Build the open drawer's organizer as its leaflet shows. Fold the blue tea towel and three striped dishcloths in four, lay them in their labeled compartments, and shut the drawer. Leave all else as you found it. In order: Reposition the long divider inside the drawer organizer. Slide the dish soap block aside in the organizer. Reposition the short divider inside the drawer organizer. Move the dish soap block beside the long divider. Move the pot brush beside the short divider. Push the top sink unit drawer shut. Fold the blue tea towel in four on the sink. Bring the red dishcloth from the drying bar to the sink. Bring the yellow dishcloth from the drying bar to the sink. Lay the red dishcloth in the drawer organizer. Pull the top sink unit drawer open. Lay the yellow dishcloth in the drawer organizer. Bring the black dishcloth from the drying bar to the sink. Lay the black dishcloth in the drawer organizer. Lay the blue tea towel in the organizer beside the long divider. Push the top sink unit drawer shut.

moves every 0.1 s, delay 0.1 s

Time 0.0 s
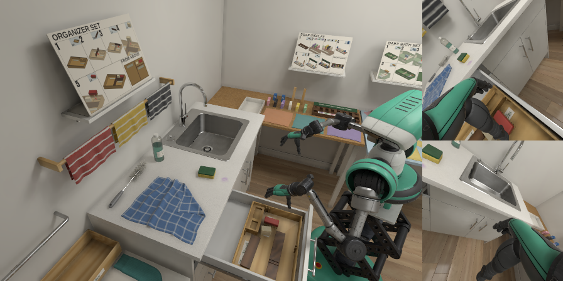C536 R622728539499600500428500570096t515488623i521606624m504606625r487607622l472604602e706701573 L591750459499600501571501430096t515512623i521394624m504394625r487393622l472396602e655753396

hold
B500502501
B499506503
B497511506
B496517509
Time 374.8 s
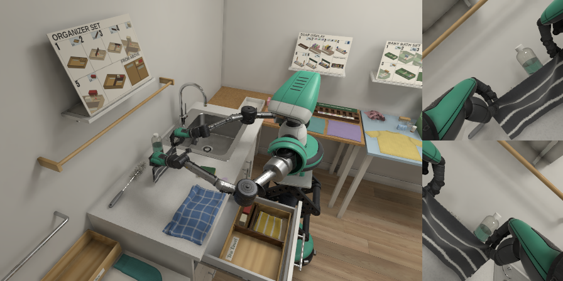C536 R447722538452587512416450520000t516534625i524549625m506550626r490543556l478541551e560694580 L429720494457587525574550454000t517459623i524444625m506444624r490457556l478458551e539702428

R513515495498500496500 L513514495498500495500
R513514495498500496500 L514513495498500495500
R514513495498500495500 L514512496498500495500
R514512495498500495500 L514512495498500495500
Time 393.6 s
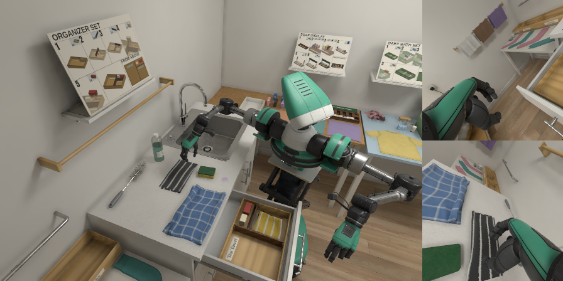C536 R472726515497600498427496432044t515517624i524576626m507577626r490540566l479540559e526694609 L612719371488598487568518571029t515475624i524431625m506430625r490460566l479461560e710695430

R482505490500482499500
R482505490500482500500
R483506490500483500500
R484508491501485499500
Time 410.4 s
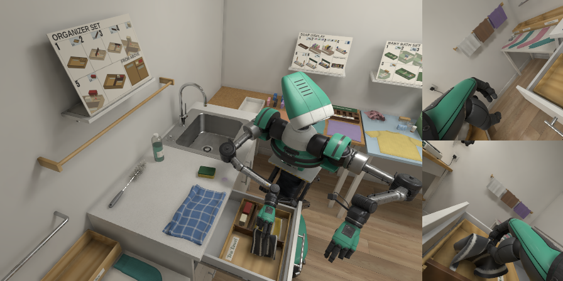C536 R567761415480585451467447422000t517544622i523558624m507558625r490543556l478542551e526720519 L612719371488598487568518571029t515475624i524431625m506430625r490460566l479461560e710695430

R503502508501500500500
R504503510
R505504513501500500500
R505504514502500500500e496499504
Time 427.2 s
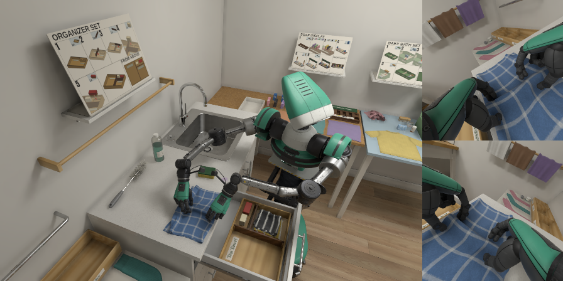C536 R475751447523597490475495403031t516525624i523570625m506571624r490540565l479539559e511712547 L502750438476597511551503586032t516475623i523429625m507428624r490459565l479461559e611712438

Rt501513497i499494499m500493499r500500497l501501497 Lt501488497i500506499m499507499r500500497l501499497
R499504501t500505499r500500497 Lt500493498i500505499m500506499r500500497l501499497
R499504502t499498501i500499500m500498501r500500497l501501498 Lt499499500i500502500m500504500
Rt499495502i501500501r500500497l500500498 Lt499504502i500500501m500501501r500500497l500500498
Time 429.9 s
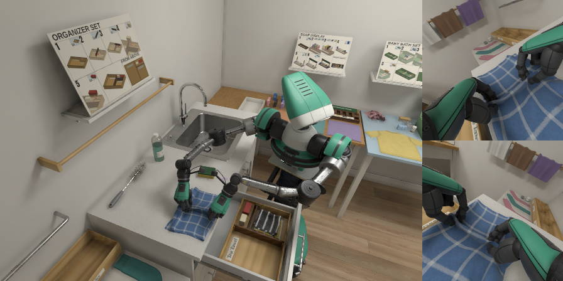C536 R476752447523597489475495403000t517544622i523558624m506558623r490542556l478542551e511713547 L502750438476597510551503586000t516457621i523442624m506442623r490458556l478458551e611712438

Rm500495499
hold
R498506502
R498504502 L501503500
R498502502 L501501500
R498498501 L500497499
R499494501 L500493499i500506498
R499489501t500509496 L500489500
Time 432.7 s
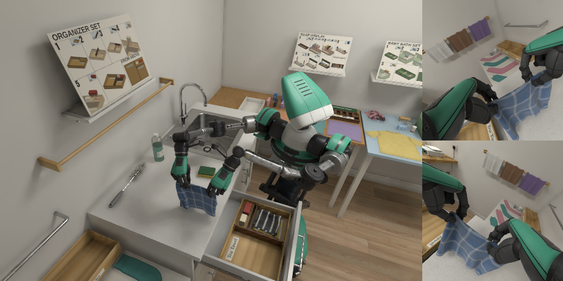C536 R475710447522597487475493403000t517543622i523558625m507556624r490543556l478542551e510695542 L502708437476597507550507586000t517457622i524442624m506443624r489457556l478458551e608688439

R499493500 L500493499e501491501
hold
L501499500
hold
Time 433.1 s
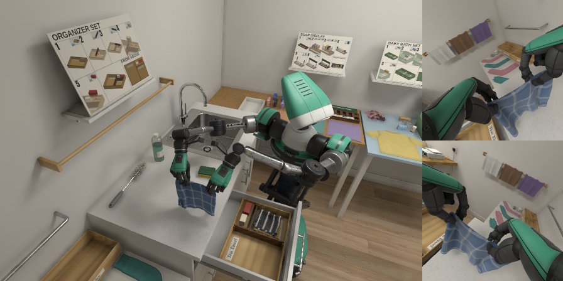C536 R475706447523597487475493403000t517543622i523558625m507556624r490543556l478542551e510693541 L502705437475597506550508586000t517457622i524442624m506443624r489457556l478458551e608684440

hold
hold
hold
hold
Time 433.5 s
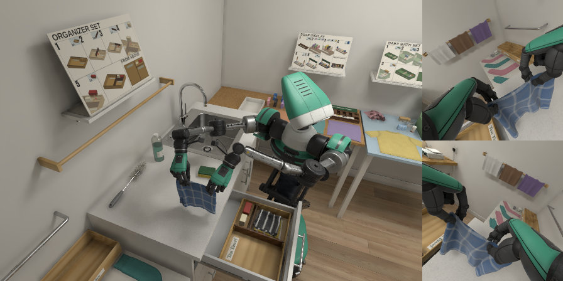C536 R475706447523597487475493403000t517543622i523558625m507556624r490543556l478542551e510693541 L502705437475597506550508586000t517457622i524442624m506443624r489457556l478458551e608684440

hold
hold
hold
hold
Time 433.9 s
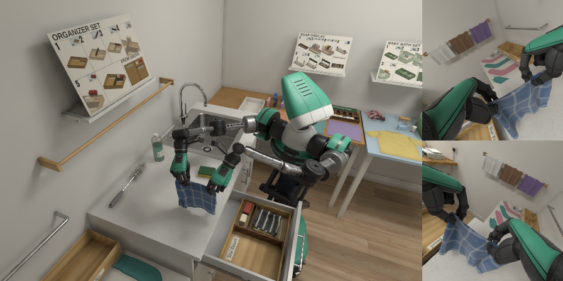C536 R475706447523597487475493403000t517543622i523558625m507556624r490543556l478542551e510693541 L502705437475597506550508586000t517457622i524442624m506443624r489457556l478458551e608684440

hold
hold
hold
hold
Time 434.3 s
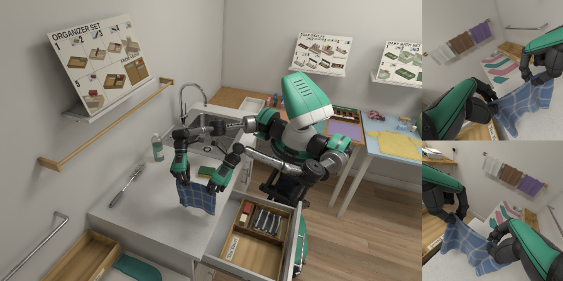C536 R475706447523597487475493403000t517543622i523558625m507556624r490543556l478542551e510693541 L502705437475597506550508586000t517457622i524442624m506443624r489457556l478458551e608684440

hold
hold
hold
hold
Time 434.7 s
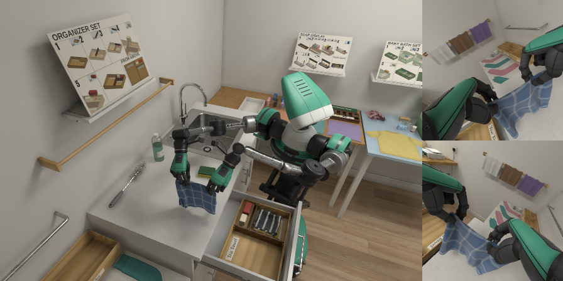C536 R475706447523597487475493403000t517543622i523558625m507556624r490543556l478542551e510693541 L502705437475597506550508586000t517457622i524442624m506443624r489457556l478458551e608684440

hold
hold
hold
hold
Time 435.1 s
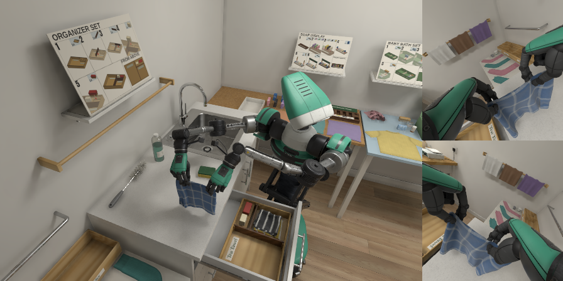C536 R475706447523597487475493403000t517543622i523558625m507556624r490543556l478542551e510693541 L502705437475597506550508586000t517457622i524442624m506443624r489457556l478458551e608684440

hold
hold
R502500498499500501500 L503500497499500501500
R506500495498500501500 L506500493498500501500
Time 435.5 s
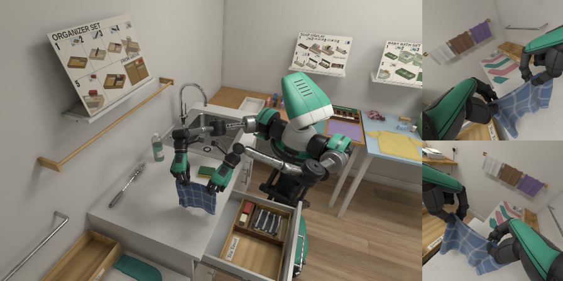C536 R475706447523597487475493403000t517543622i523558625m507556624r490543556l478542551e510693541 L502705437475597506550508586000t517457622i524442624m506443624r489457556l478458551e608684440

R510500489497500501500 L511500488497500501500
R514500484497500501500 L516500483496500501500
R518500479496500501500 L519500479495500501500
R521500477494500501500 L522500476495500501500
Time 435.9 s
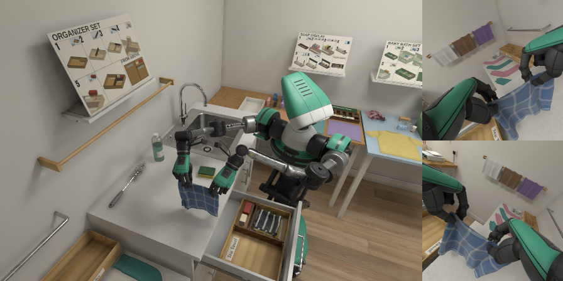C536 R478706442521596483475489404000t517543622i523558625m507556624r490543556l478542551e510694541 L505704432474596502550512586000t517457622i524442624m506443624r489457556l478458551e612685435

R522500476494500502500 L522500474494500501500
R522500474494500502500 L522501473494500501500e525502482
R521502472494500502500 L522502472494500501500e526502483
R520505471494500501500 L522503471495500501500e527505484
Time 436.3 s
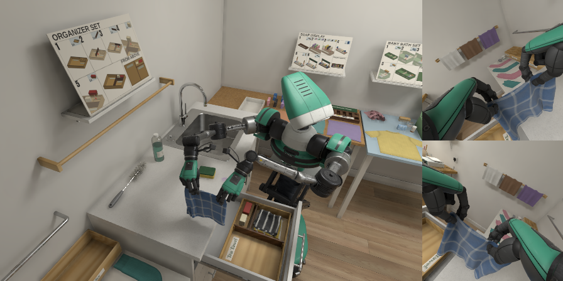C536 R487706432519595476476481405000t517543622i523558625m507556624r490543556l478542551e511697538 L513705421472596494550520584000t517457622i524442624m506443624r489457556l478458551e621686427

R520506470494500502500 L521506470495500501500e525506486
R519506469495500502500 L520506469494500501500e523504488
R519507469495500502500 L520506468494499501500
R520507469494500502500 L521507468494499501500
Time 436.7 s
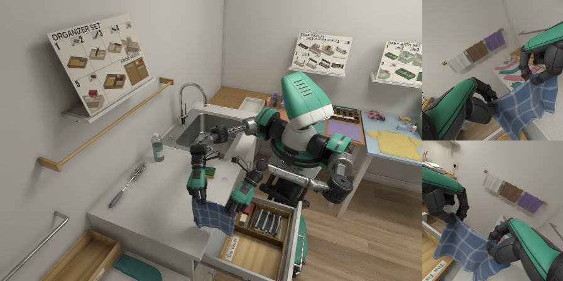C536 R495708419517593469477473407000t517543622i523558625m507556624r490543556l478542551e514698532 L521706408469594486549528582000t517457622i524442624m506443624r489457556l478458551e631688421

R520507469494500502500 L521507468494499500500
R519507468494500502500 L521506469494500500500
R519508468494500502500 L521506469494500501500
R519508469494501502500e512501481 L521508469495500501500e524505493
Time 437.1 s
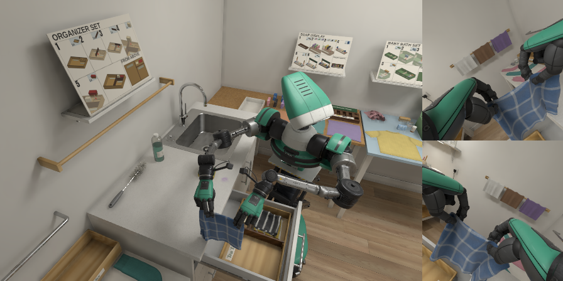C536 R502710405515591462478465409000t517543622i523558625m507556624r490543556l478542551e518700523 L529709395469592478548535580000t517457622i524442624m506443624r489457556l478458551e641691417

R519508471495501502500 L521508469495499501500e522504495
R519508472495500502500 L520508471494499501500e522505496
R518511474495500501500 L520511473495499501500
R518514475495500501500 L521513475495500501500
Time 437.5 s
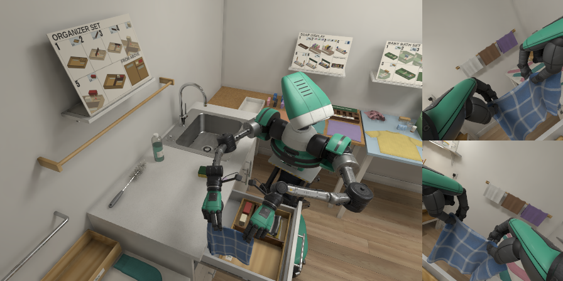C536 R511714390513588455479458412000t517543622i523558625m507556624r490543556l478542551e525701513 L538713380467589470547543577000t517457622i524442624m506443624r489457556l478458551e652694414

R518514476495500502500 L521514476495500501500
R519514477495500502500 L521514476495500501500
R518515477495500502500 L521515477496499501500
R518515478495500501500 L520514477496499501500
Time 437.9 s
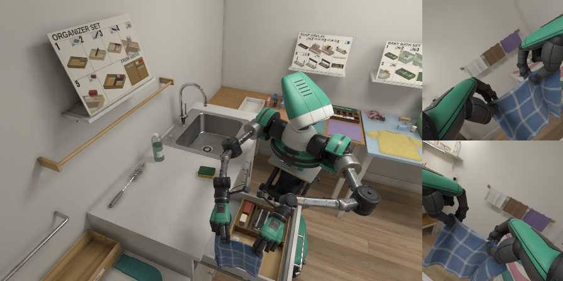C536 R518719381511586450480452414000t517543622i523558625m507556624r490543556l478542551e530703508 L544718371465587465546548574000t517457622i524441624m506443624r489457556l478458551e658697413

R516515480496501501500 L518515479496500501500e515505500
R513517483496501501500e518502487 L516517482496500501500
R509519488497500501500e514501491 L512519487
R505519492498500501500e511502494 L508521492498499500500
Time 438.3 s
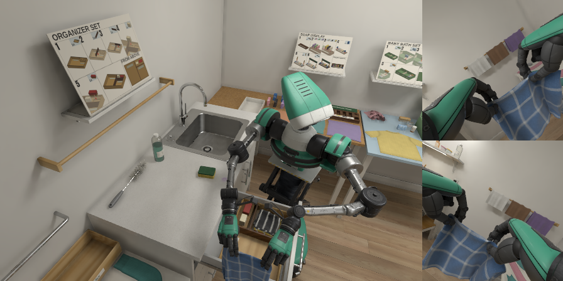C536 R525726372510583445481448417000t517543622i523558625m507556624r490543556l478542551e539705501 L551724362464584460545553572000t517457622i524441624m506443624r489457556l478458551e665699413

R501522496e508504496 L504522495
R498523499e505505498 L502523498
R498521501e503506500 L501521499
R498518501e504505500 L501519500
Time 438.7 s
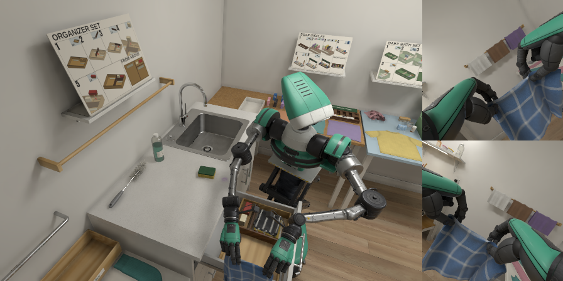C536 R527734370510582444481446418000t517543622i523558625m507556624r490543556l478542551e542706499 L553733360464584459545554571000t517457622i524441624m506443624r489457556l478458551e666703413

R498514501e503504500 L501513500
R498509501e501503500 L502509499
Re500501501
L501501499
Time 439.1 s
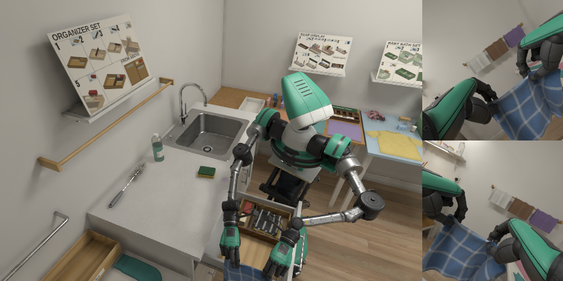C536 R527740370510582444481446418000t517543622i523558625m507556624r490543556l478542551e544708498 L553739360464584459545554571000t517457622i524441624m506443624r489457556l478458551e666705414

R498500501
L501500499500500500500
L502500499
hold
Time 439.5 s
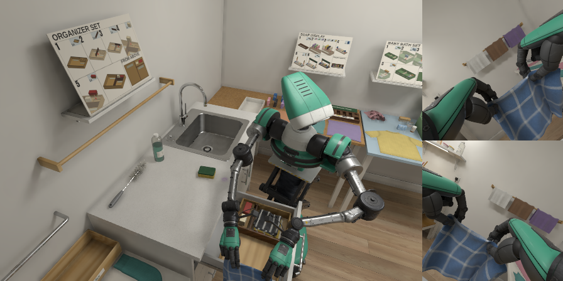C536 R527741370510582444481446418000t517543622i523558625m507556624r490543556l478542551e544708498 L553739360464584459545554571000t517457622i524441624m506443624r489457556l478458551e666705414

hold
hold
L501500499
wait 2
R499500501499500500500
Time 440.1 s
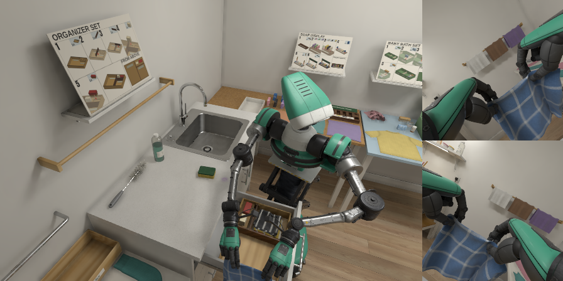C536 R527741370510582444481446418000t517543622i523558625m507556624r490543556l478542551e544708498 L553739360464584459545554571000t517457622i524441624m506443624r489457556l478458551e666706414

hold
R498500501
hold
hold
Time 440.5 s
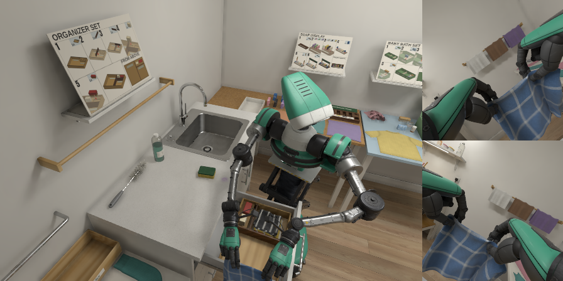C536 R527741370510582443481446418000t517543622i523558625m507556624r490543556l478542551e544708499 L553739360464584459545554571000t517457622i524441624m506443624r489457556l478458551e666706414

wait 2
R499501502 L502501501
R499502504 L503503503
R500505507501500499500 L504505506
R501508510 L504507508501499499500
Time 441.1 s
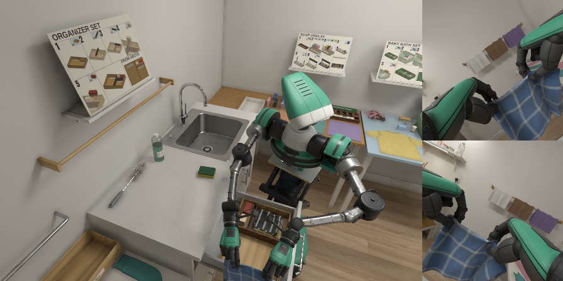C536 R527741370510582443481446418000t517543622i523558625m507556624r490543556l478542551e542708499 L553740361464584459545554571000t517457622i524441624m506443624r489457556l478458551e666706414

R502511513501500498500e480499514 L505509510
R502512514 L506511512501499498500
R502512515501499498500 L506511513501499498500
R503513516502499498500 L506512513501498498500
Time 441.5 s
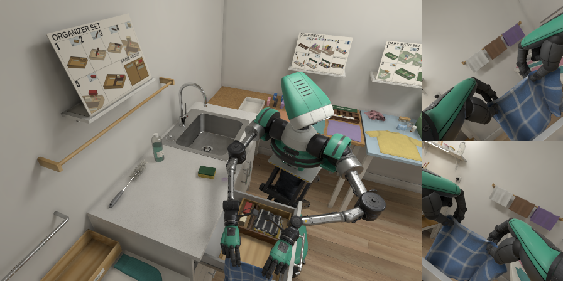C536 R529745374512582444481447418000t517543622i523558625m507556624r490543556l478542551e536708504 L555743365465585459545553572000t517457622i524441624m506443624r489457556l478458551e668707414

R503513516502499497500 L506512513501498498500
R503512515 L507512513
R504513515501499498500 L507511513501499498500
R504512516501499498500 L507511513501499498500
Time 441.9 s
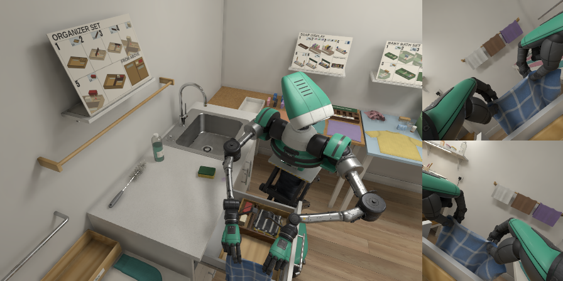C536 R531750380515583446480449416000t517543622i523558625m507556624r490543556l478542551e530709510 L557748371468586460545551573000t517457622i524441624m506443624r489457556l478458551e669709414

R503512516502500498500 L506511514501499498500
R503512516502500498500 L506511514502499498500
R504511515503499498500 L506511513502499498500
R504511516503499498500 L507510513503499498500
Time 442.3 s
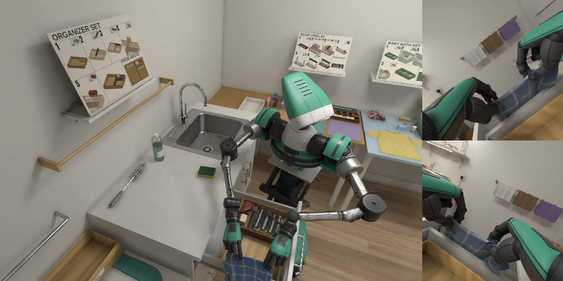C536 R534754386518583447480451416000t517543622i523558625m507556624r490543556l478542551e526713515 L559753377471587461546549574000t517457622i524441624m506443624r489457556l478458551e671710415

R504511516503500498500 L507510513503499498500e503499500
R504511516503500498500 L506510514503499498500
R504511516504500498500 L506510513503499498500
R504510515503500498500 L507510513503500498500
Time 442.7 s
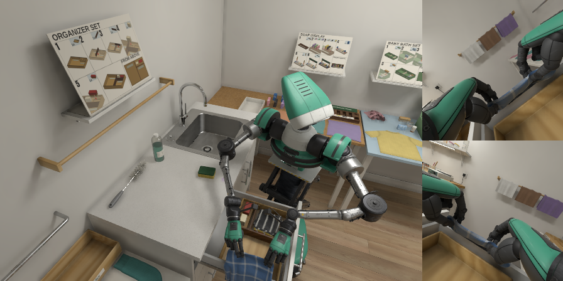C536 R536758392521584451479455413000t517543622i523558625m507556624r490543556l478542551e523716520 L562757382473589464546545576000t517457622i524441624m506443624r489457556l478458551e672711415

R504511515504500498500 L507510513503500498500
R504511515504500498500 L506510513504499498500
R504511515504500498500 L506510513504499499500t500491497
R504511515504500499500 L506510513504500499500
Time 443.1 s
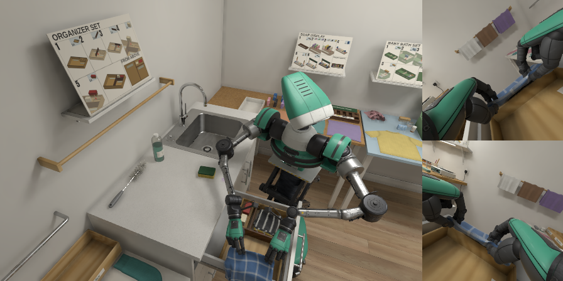C536 R538762398523586455478459411000t517543622i523558625m507556624r490543556l478542551e522718524 L564761388476592468547540579000t517457622i524441624m506443624r489457556l478458551e673712415

R504510514505500499500 L506510513504500498500i498507498
R503509514505500498500 L506510513504500498500m500505498
R503510514504500498500 L506510513504500498500
R504511515504500498500 L506510512504500498500
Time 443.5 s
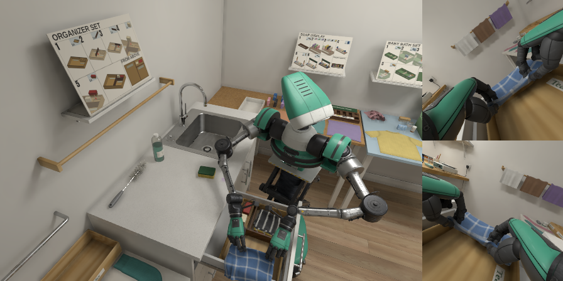C536 R541766403525588460477465409000t517543622i523558625m507556624r490543556l478542551e520719527 L567765394477594473548535580000t517457622i524441625m506443624r489457556l478458551e674713416

R504511515505500498500 L505509512505499498500
R504510514505500499500 L506509512505499498500i499508498e501498500
R503509513504500499500 L506509512504500498500
R503509513505500498500 L506509511504500498500t500490496
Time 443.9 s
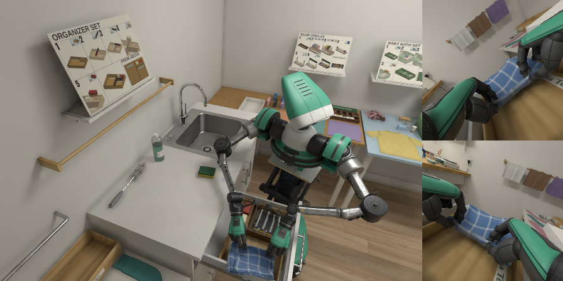C536 R543771409527590465476471407000t517543622i523558625m507556624r490543556l478542551e519721530 L569769399480596479549528583000t517457622i524441625m506443624r489457556l478458551e675713416

R503510513505500498500 L505509511505500498500m500506498
R503509512505500498500 L505508510505500498500
R503508511505500498500 L505508510505499498500i498508497
R502506510504500499500 L504507508504499498500
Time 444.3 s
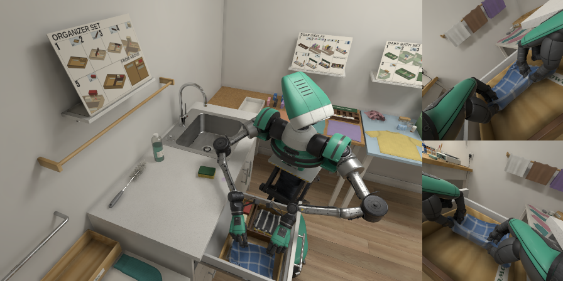C536 R545774414530591470476477406000t517543622i523558625m507556624r490543556l478542551e518721532 L571773404482597485550522584000t517457622i524442625m507444624r489457556l478458551e675714416

R501504508503500499500 L503505506503500499500
R500504506 L502503504t500489496
hold
hold
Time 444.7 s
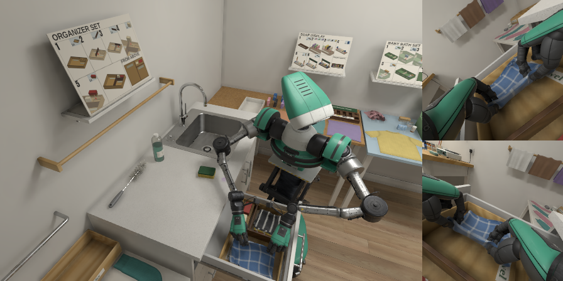C536 R546776417531591474476482405000t517543622i523558625m507556624r490543556l478542551e518721533 L572775407484598489550518585000t517458622i524442625m507444624r489457556l478458551e675714416

R499500501
hold
L501500500
R499501502501500500500 L501501501501500499500
R500502503502500500500 L502502501502500499500
R501502503503500499500 L502502502502499499500
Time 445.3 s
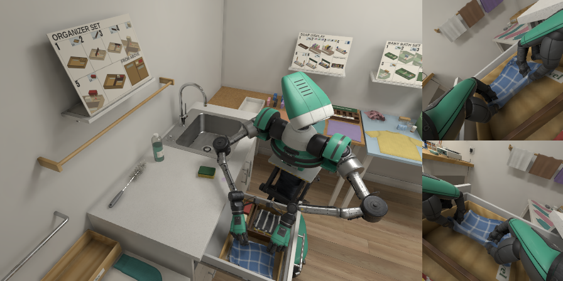C536 R546777417531592475476482405000t517543622i523558625m507556624r490543556l478542551e518721534 L572775408485598490550517585000t517457623i524442625m507444624r489457556l478458551e675714416

R501503504504500499500 L502503503503499499500
R501504505504501499500 L501504504504500498500
R501504505504500499500 L501504503503500498500
R501503504504500499500 L502503504503500499500
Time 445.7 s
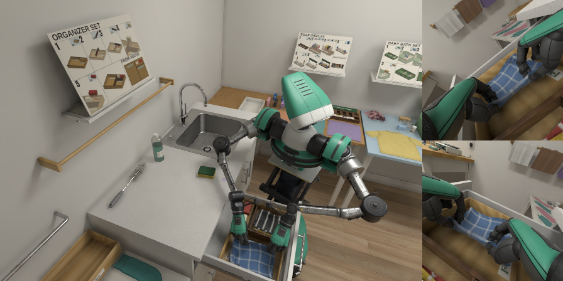C536 R547778419533592480475488404000t517543622i523558625m507556624r490543556l478542551e518721533 L573777409487599494550512586000t517457623i523442625m507444624r489457556l478458551e675715416

R502503504504500500500 L502504504503500499500
R502504505504500500500 L502504503504500498500
R502504504503500499500 L501504503504500498500
R501504504503500499500 L501504503504500499500
